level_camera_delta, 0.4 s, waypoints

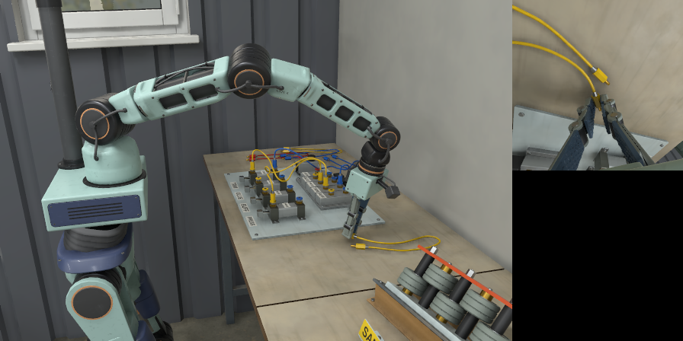R 233 566 1122, -20 97 17, -65 0 -76, 13. Base. Camera 1454, -1 33 94, 100 3 0

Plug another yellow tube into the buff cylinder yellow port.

R490500498500535501487
